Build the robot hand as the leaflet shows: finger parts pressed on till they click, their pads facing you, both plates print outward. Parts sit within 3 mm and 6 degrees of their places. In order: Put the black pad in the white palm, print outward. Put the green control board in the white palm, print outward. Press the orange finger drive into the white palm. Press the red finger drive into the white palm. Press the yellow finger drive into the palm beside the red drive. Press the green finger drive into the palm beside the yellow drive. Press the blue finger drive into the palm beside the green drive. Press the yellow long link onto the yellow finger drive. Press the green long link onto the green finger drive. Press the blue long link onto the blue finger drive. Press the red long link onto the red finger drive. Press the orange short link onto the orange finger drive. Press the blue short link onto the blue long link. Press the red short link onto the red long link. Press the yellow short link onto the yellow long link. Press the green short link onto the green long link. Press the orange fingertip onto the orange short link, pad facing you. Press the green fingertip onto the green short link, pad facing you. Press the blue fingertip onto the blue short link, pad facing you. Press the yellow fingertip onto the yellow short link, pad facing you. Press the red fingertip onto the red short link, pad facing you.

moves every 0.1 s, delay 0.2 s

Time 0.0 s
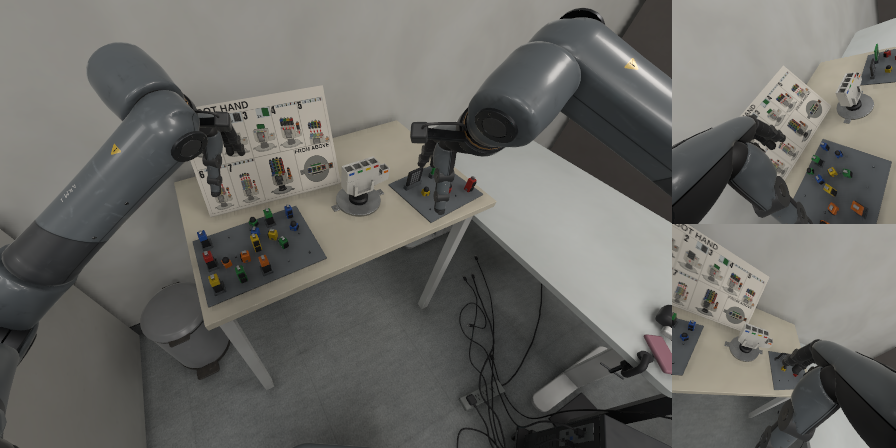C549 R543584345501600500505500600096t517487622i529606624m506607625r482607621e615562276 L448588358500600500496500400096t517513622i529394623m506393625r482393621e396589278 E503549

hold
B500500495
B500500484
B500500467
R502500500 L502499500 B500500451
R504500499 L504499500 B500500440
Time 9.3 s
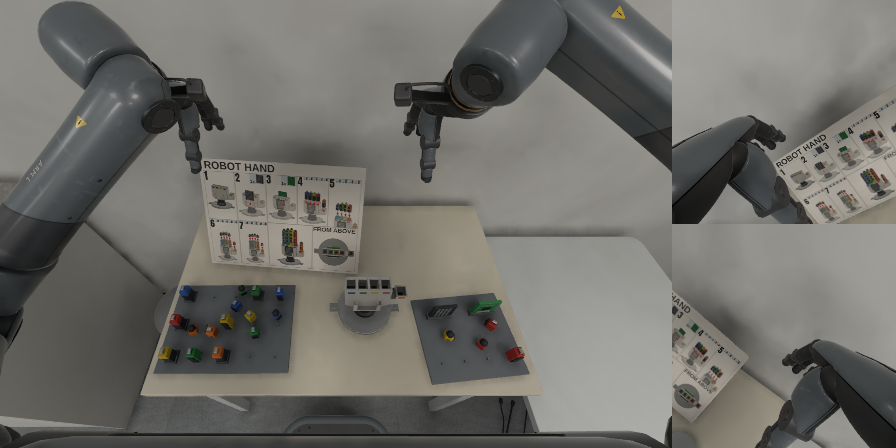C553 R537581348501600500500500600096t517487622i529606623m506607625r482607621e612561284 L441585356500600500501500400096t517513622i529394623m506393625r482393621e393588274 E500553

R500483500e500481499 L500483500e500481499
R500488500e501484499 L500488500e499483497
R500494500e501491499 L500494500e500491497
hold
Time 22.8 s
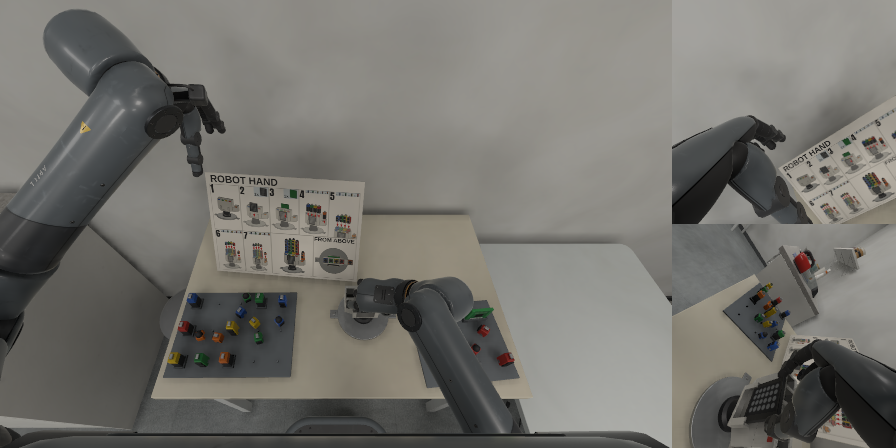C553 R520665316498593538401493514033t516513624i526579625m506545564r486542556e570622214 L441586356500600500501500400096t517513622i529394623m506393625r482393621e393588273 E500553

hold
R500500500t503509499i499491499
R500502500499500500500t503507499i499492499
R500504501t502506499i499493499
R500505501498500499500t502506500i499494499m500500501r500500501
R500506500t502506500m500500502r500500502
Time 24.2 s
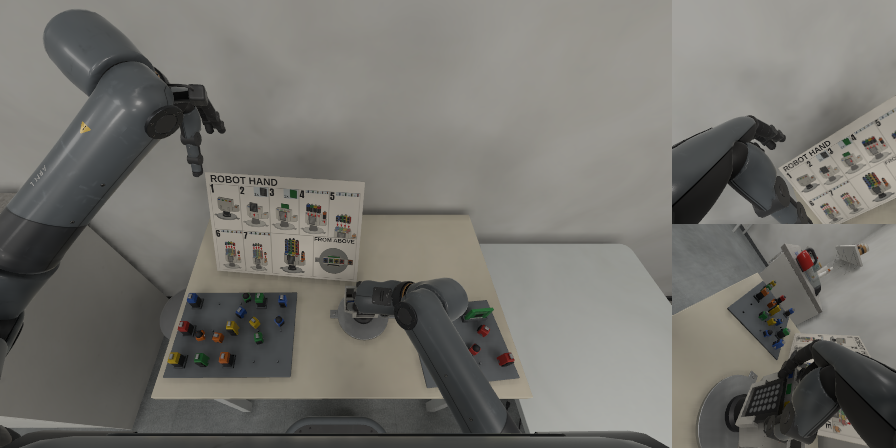C553 R520670317499594535401494514034t517512623i526579625m506544568r487541560e570622216 L441586356500600500501500400096t517513622i529394623m506393625r482393621e393588273 E500553

Rt500504500i500496500
Rt499504500
hold
hold
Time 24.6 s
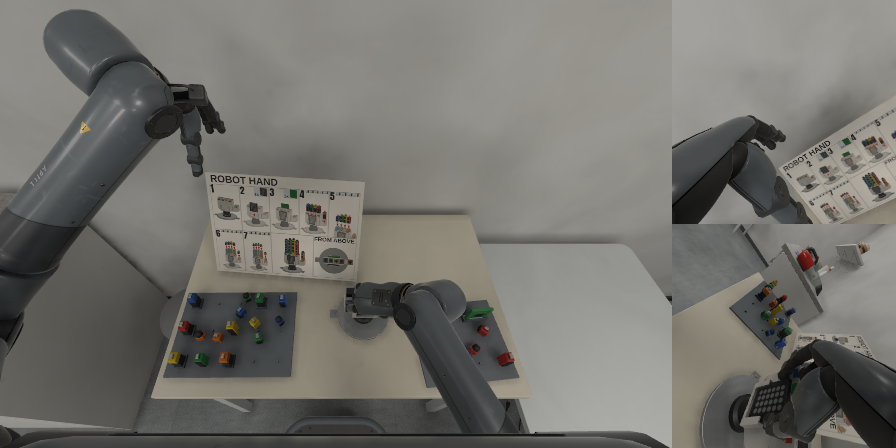C553 R520671317499594535401494514031t518514624i526578624m506544568r487541561e570622216 L441586356500600500501500400096t517513622i529394623m506393625r482393621e393588273 E500553

Rt499502500i500498500
Rt500499500i500500499
Ri500501500
Rt500498500i500502500
Rt500497500i500503500
Rt500496500i500503500
Rt499490500i501509500m500500503r500499502
Rt499492500m500500504r500499504
Rt499495500m500500505r500499505
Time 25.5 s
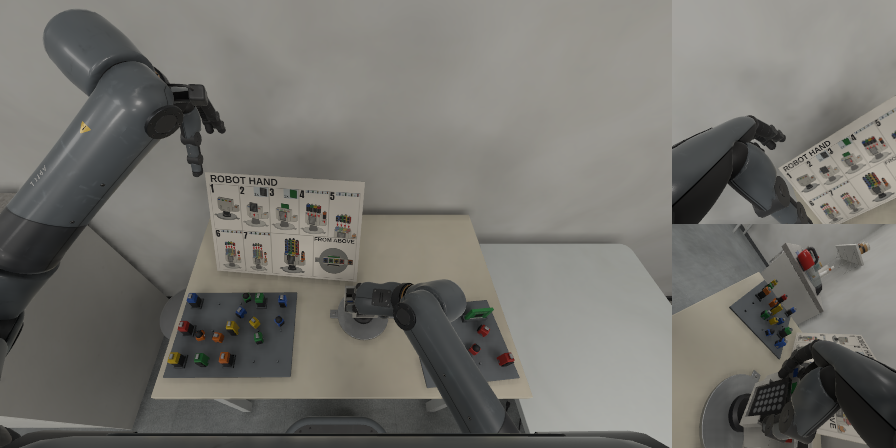C553 R520671317499594535401494514042t518507624i527585625m506544570r487541562e570622216 L441586356500600500501500400096t517513622i529394623m506393625r482393621e393588273 E500553

Rt499499500
Rm500500502r500500502
Rm500500501r500500501
Rm500500501e497500499
hold
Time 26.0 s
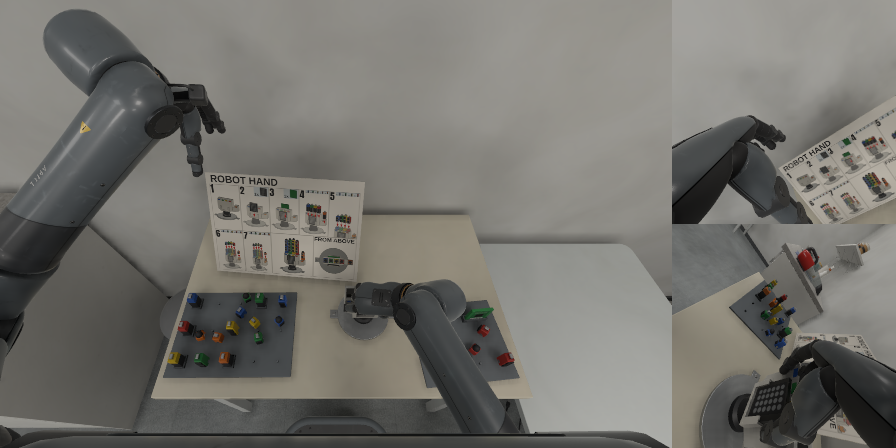C553 R520671317499594535401494514046t517504624i527588625m506544574r487540566e570622216 L441586356500600500501500400096t517513622i529394623m506393625r482393621e393588273 E500553

hold
R500499500
R500493497499503500500
R501482494498508500500e501498491
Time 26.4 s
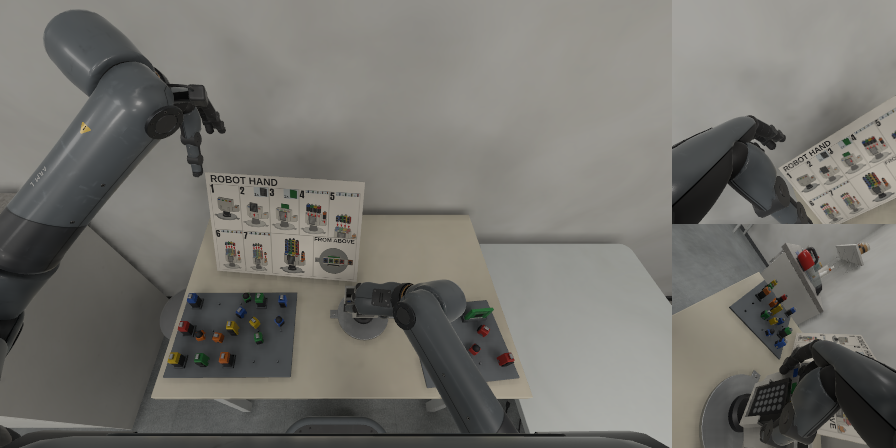C553 R520671317499594535401494514046t517504624i527588625m506544575r487540566e570623216 L441587356500600500501500400096t517513622i529394623m506393625r482393621e393588273 E500553

R505475492496517500500e497496484
R512473494494528500500e493495481
R521479497493535501500e495495482
R529490500493537503500e498495485
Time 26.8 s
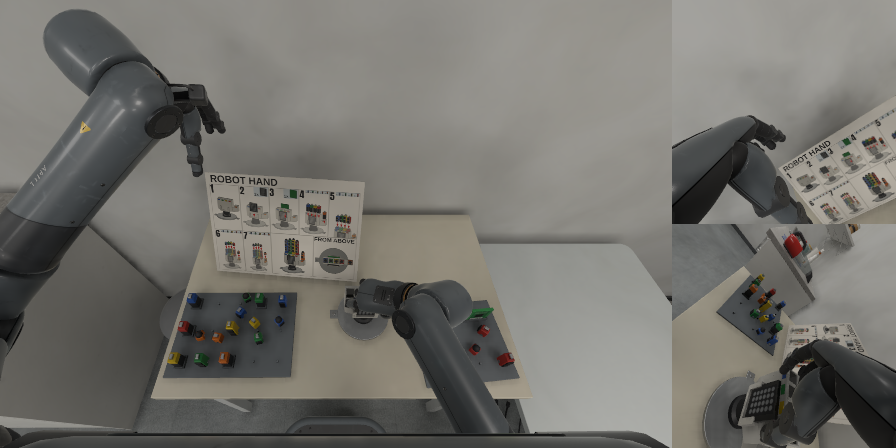C553 R522662314507596528408495539046t517504624i527588625m506544575r487540566e568621209 L441586356500600500501500400096t517513622i529394623m506393625r482393621e393588273 E500553

R534499503493537504500e498495488
R536503504494538504500e501496492
R536505504495538505500e501497493
R536506504496537506500e502498496
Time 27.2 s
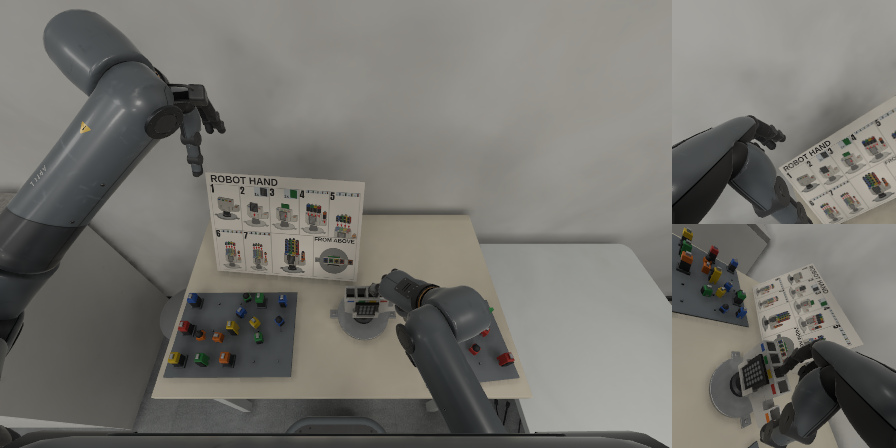C553 R536660314512599512444497583046t517504624i527588625m506544575r487540566e568619204 L441587356500600500501500400096t517513622i529394623m506393625r482393621e393588273 E500553

R536507503497537506500e501499498
R536507503497538507500e499500499
R536508503498538507500e503500501
R536508503500537507500e504500502
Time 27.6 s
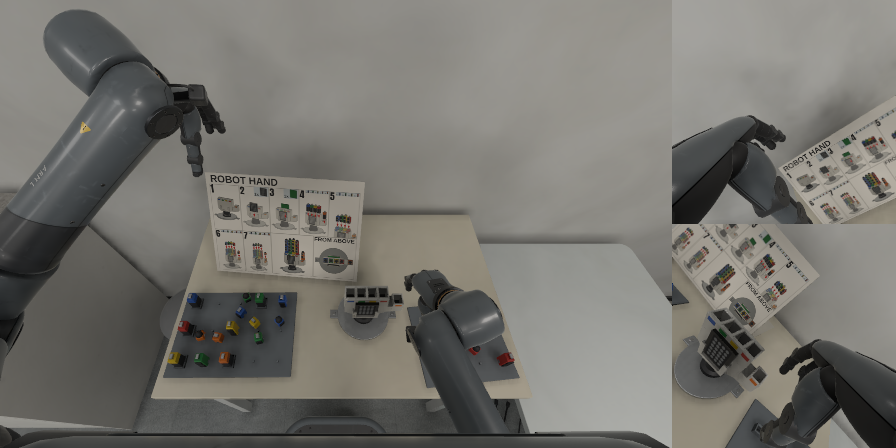C553 R554663315503600500504499600046t517504624i527588625m506544575r487540566e568619203 L441586356500600500501500400096t517513622i529394623m506393625r482393621e394588273 E500553

R536508502501537507500e502501503
R536507502502538507500e501502504
R536507502503538506500e502502506
R535507501504537506500e504502508
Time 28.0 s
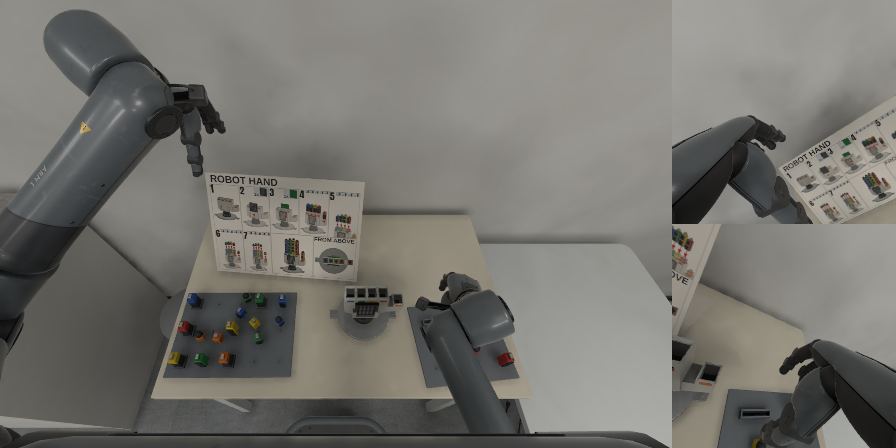C553 R567665316494600503551501586046t517504624i527588625m506544575r487540566e569619204 L441586356500600500501500400096t517513622i529394623m506393625r482393621e393588273 E500553

R535507502505537505500e500504509
R535507501506537504500e500505511
R534508501506537504500e504504513
R534508501507537503500e504504516
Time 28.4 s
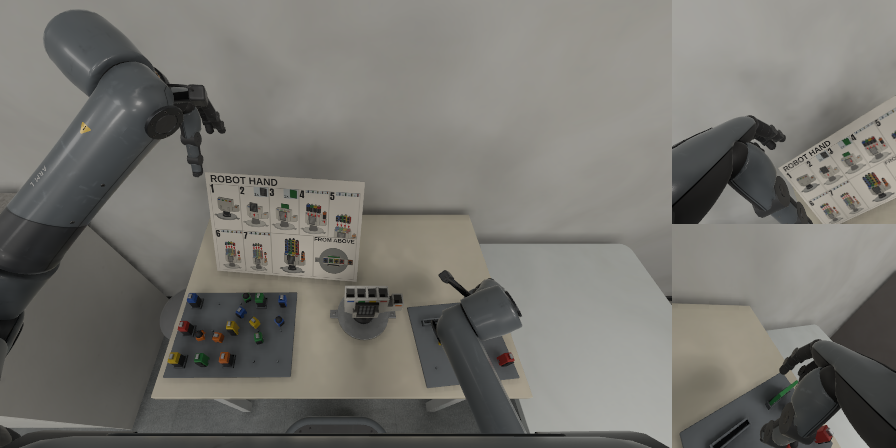C553 R585669318489598517592503539046t517504624i527588625m506544575r487540566e570620208 L441586356500600500501500400096t517513622i529394623m506393625r482393621e393588273 E500553

R527511501507532501500e501504516
R515518500505524500500e500504513
R507516500503514500500e500503509
R502508500501506500500e500501504
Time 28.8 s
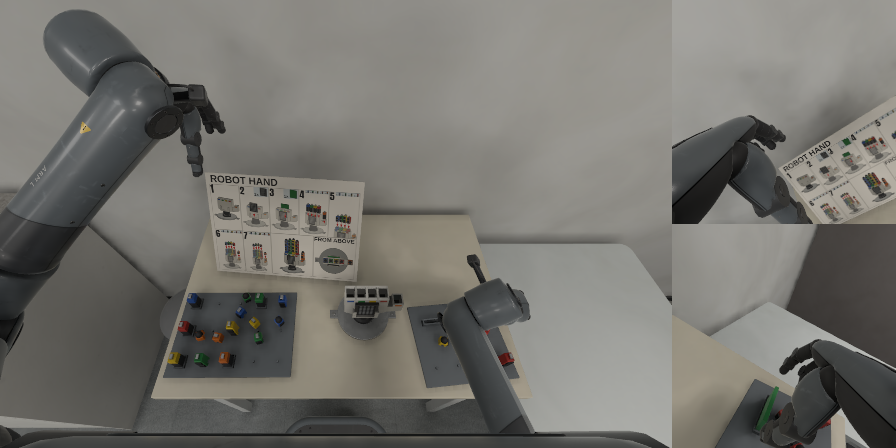C553 R595675318497596529600504498046t517504624i527588625m506544575r487540566e571622214 L441586356500600500501500400096t517513622i529394623m506393625r482393621e393588273 E500553

hold
hold
hold
R500508499500499500500
R500515498500498501500
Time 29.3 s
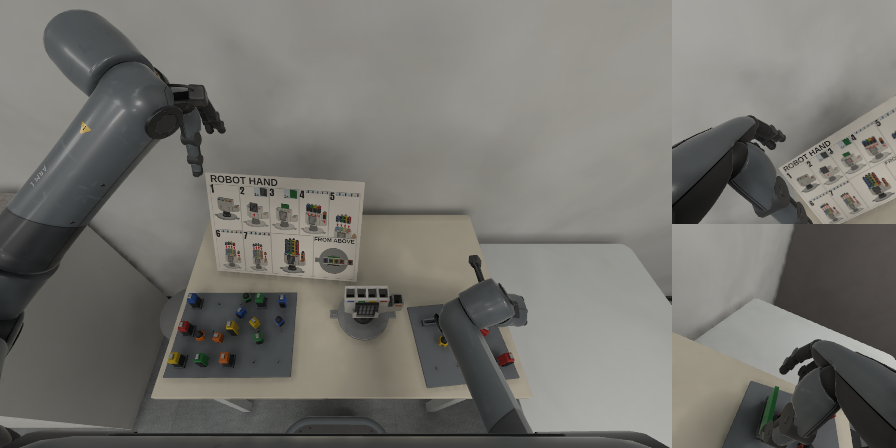C553 R595676319497596529600504495046t517504624i527588625m506544575r487540566e571622216 L441586356500600500501500400096t517513622i529394623m506393625r482393621e393588273 E500553

R500518498
R499517499t500501500i500496500
R499511500t500507500i499490500
Rt500511500i499488500
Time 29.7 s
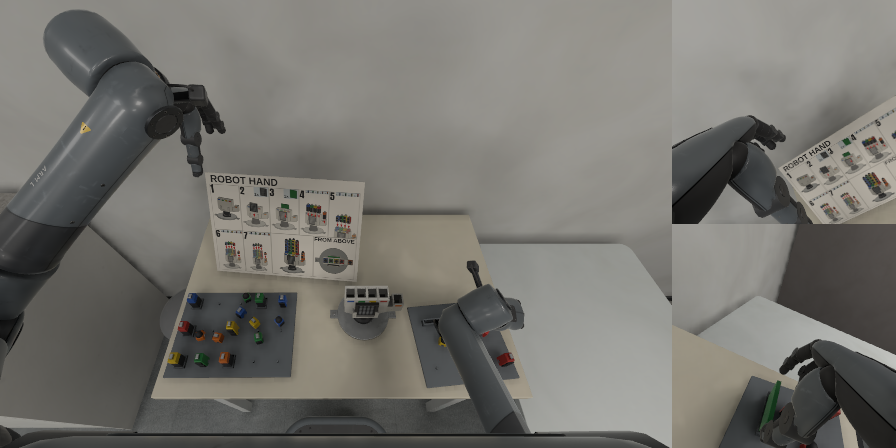C553 R595682318496596529600505497046t517504624i527588625m506544575r487540566e570622215 L441587356500600500501500400096t517513622i529394623m506393625r482393621e393588273 E500553

Rt500510500i500494500
Rt500503500i500499500
Rt500499500i500496500
Rt500503500i499491500m500500497r500500498
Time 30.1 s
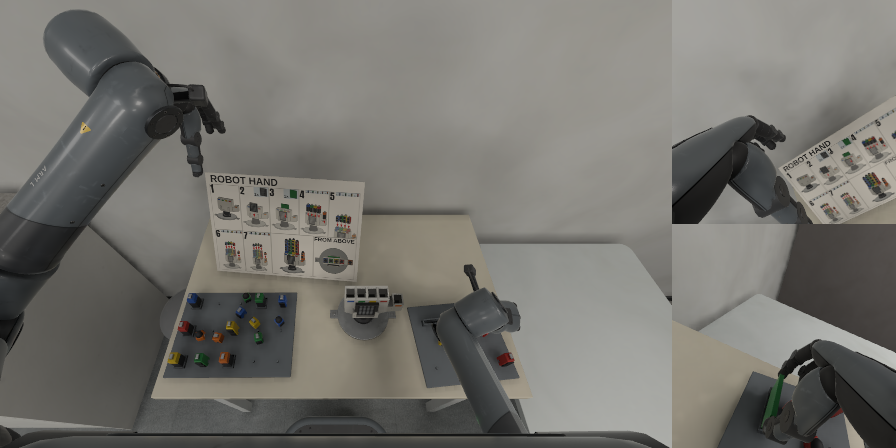C553 R595684318496596529600505496035t517511624i527580625m506544575r487540566e570622216 L441587356500600500501500400096t517513622i529394623m506393625r482393621e393588273 E500553

Rt501507500i499489499r500500497
R500497500t501509500m500500497
R500486500500499500500t501513499i499490498m500500497r500500497
R500475501500495500500m500500497r500500497e507497493
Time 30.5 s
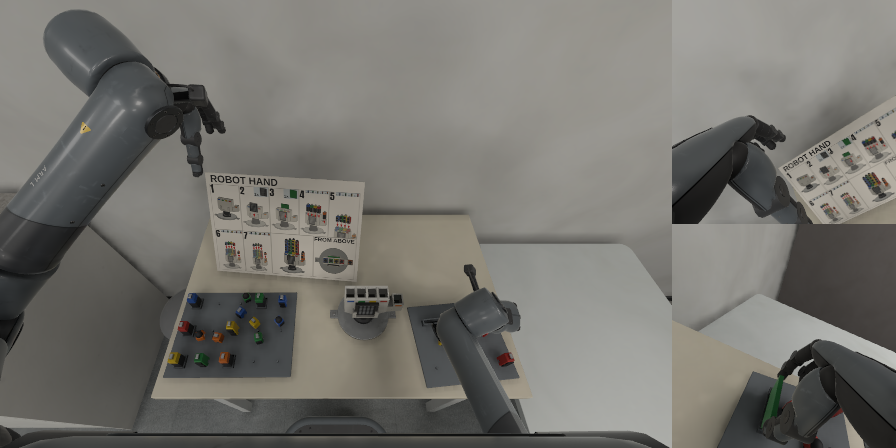C553 R595683318496596529600505497035t516509624i526577625m506544572r487540564e570622215 L441587356500600500501500400096t517513622i529394623m506393625r482393621e393588273 E500553

R495470502500482500500t502512499m500500497e519492486
R487471505500469500500m500500497r500500497e529486481
R478478507500463500500e532483484
R471484510500462501500m500500497r500501497e533483491
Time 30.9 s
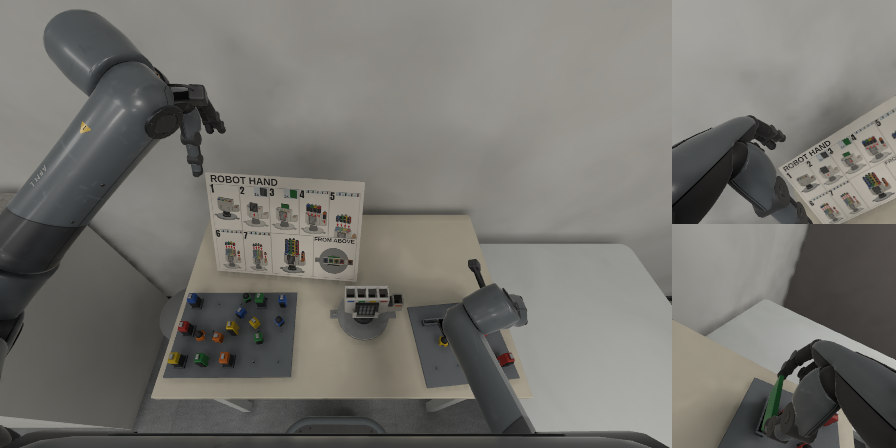C553 R593673319491596528599505515034t516511624i526577625m506544569r487540561e578619210 L442586356500600500501500400096t517513622i529394623m506393625r482393621e394588273 E500553

R468488512500462501500e535484498
R466489512500461501500m500500497r500501498e537483505
R466489512501461501500e539481513
R466489512501461501500e540478521
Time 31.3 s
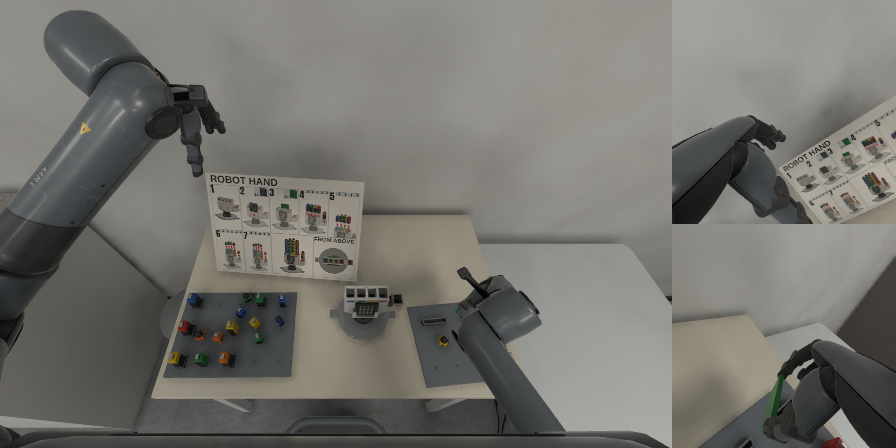C553 R578666323477596516569505572034t516511624i526577625m506544565r487541558e593612209 L441586356500600500501500400096t517513622i529394623m506393625r482393621e393588273 E500553

R466489513500461502500m500501499r500501499e540476530
R466488513500462502500e538474538
R466488513500462501500
R465489513500461501500
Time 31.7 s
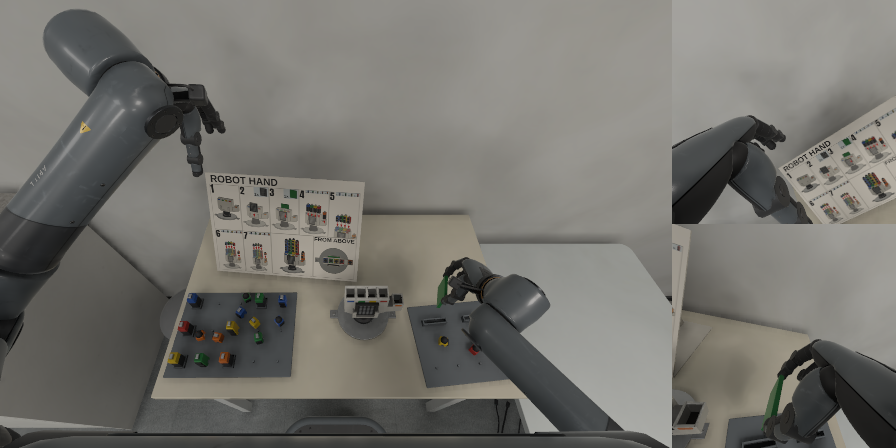C553 R564662327471596503526505597034t516511624i526577625m506545563r487542557e609602221 L441586356500600500501500400096t517513622i529394623m506393625r482393621e393588273 E500553

R464490513500461501500
R464492512500461501500
R463493511500461501500
R462494511500462501500e491492555
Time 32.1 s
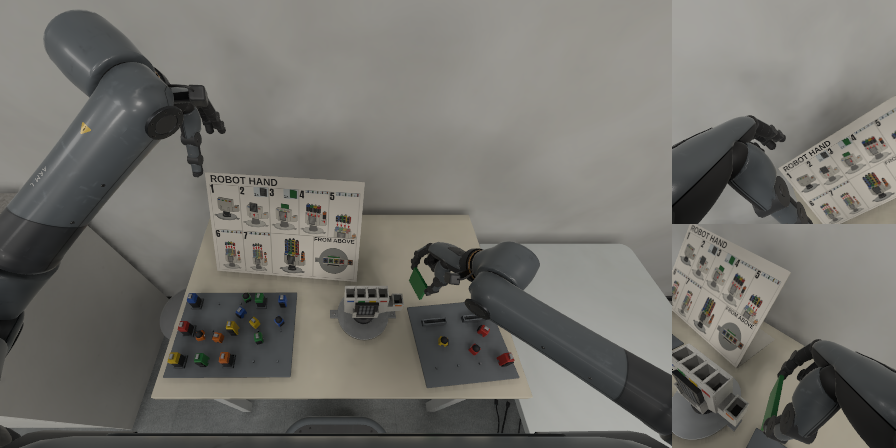C553 R548658331474596487468505595034t516511624i526577625m506545563r486542556e618591245 L441587356500600500501500400096t517513622i529394623m506393625r482393621e393588273 E500553

R461496510500462501500e481502552
R460498509500461501500
R461498509500461501500
R463499507499463501500
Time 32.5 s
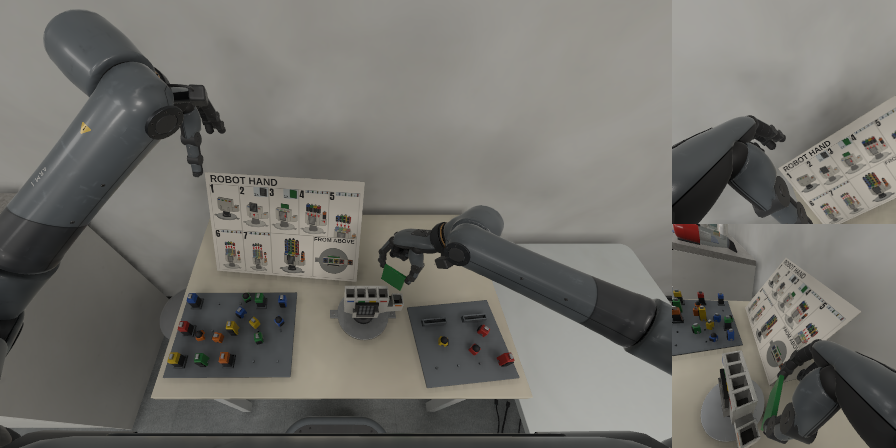C553 R530656335487596474417505556034t516511624i526577625m506545563r486542556e611590267 L441586356499600500501500400096t517513622i529394623m506393625r482393621e393588273 E500553

R475504496500472500500
R488508485500482500500
R497506486500491500500
R501502495
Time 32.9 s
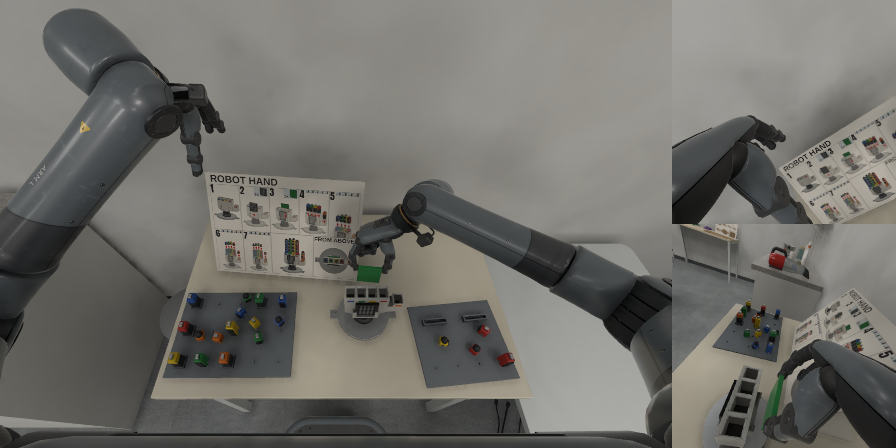C553 R520658333500595470401505516034t516511624i526577625m506545563r486542556e600593279 L442587356500600500501500400096t517513622i529394623m506393625r482393621e394588272 E500553

hold
hold
R499500501
hold
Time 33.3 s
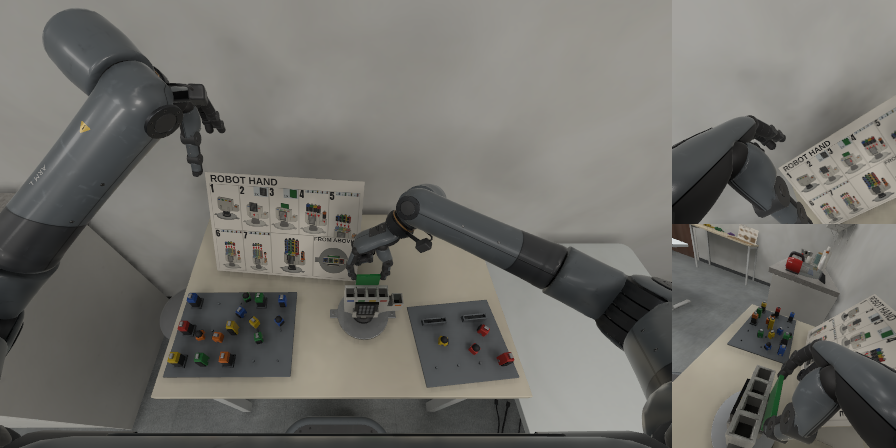C553 R520659333500596470401505514034t516511624i526577625m506545563r486542556e599593280 L441586356499600500501500400096t517513622i529394623m506393625r482393621e393588273 E500553

hold
R500499499
hold
hold
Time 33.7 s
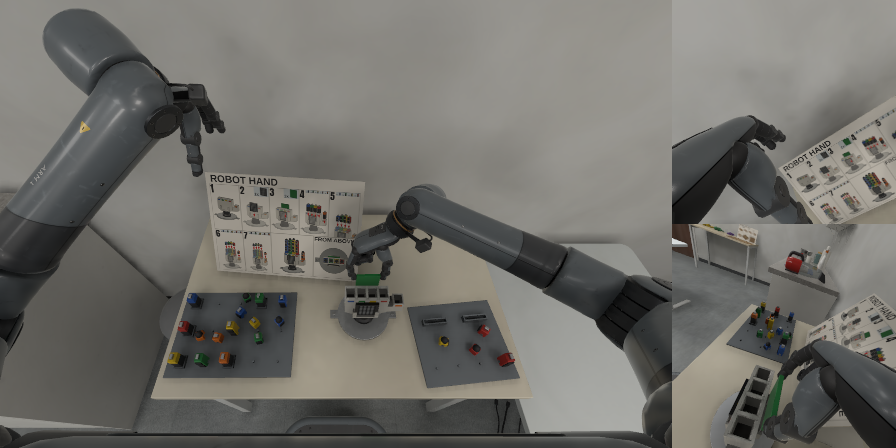C553 R520659333500596470401505514034t516511624i526577625m506545563r486542556e599593280 L441586356500600500501500400096t517513622i529394623m506393625r482393621e393588273 E500553

R499500501
hold
Re497507495
Re490521487
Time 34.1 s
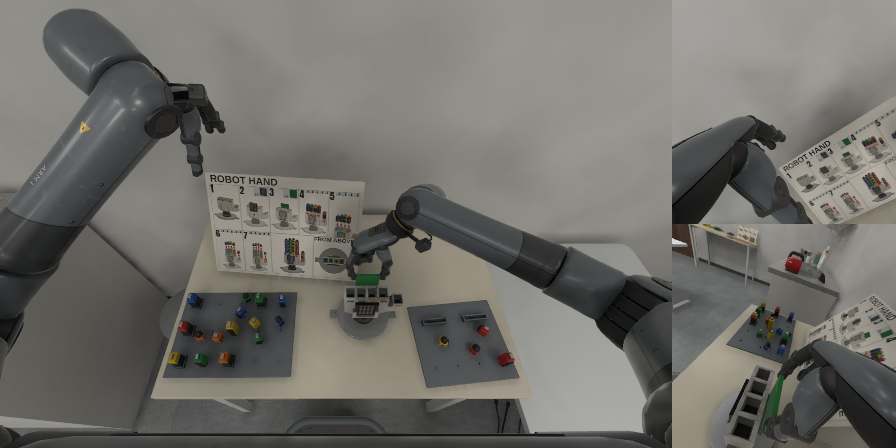C553 R519659333500596470401505514034t516511624i526577625m506545563r486542556e599593280 L441586356500600500501500400096t517513622i529394623m506393625r482393621e393588273 E500553

Re484530482
Re479532480
Re475530481
R499499500500500500500e472528482
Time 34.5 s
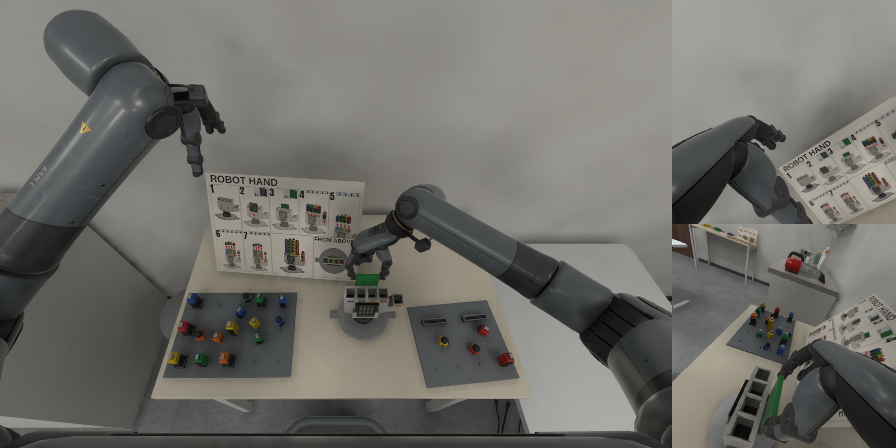C553 R519659333500596470401504514034t516511624i526577625m506545563r486542556e593604273 L441586356500600500501500400096t517513622i529394623m506393625r482393621e393588273 E500553

Re468526483
Rt503511499i499489498e465523485
Re463519487
Re460516488
